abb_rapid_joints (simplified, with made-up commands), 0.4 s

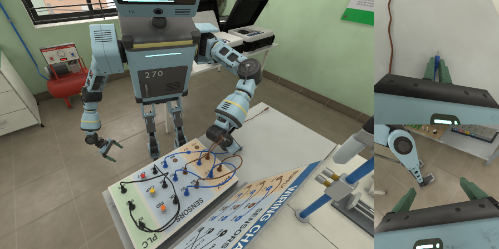R joints -6 31 -12 45 121 -53 34, 75 -374 481, 27 63 -73, 90 -44 -5, 110. L joints 110 18 -127 80 78 -95 -22, 514 280 843, -5 71 -70, 100 6 -1, 12. Torso joints 454. Base. Camera 952 -153 1512, -69 24 -69, 31 95 3
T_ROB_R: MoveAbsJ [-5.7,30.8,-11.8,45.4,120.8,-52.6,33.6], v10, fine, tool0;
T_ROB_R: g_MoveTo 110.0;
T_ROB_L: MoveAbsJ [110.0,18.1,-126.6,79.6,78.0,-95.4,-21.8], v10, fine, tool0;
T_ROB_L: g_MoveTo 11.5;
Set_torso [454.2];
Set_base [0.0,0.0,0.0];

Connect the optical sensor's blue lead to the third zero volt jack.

T_ROB_R: MoveAbsJ [-5.9,31.0,-11.7,46.0,120.8,-52.4,33.9], v10, fine, tool0;
T_ROB_L: MoveAbsJ [117.9,25.8,-121.3,99.7,75.4,-94.0,0.2], v300, fine, tool0;
T_ROB_L: g_MoveTo 0.3;
Set_base [0.0,0.1,0.0];
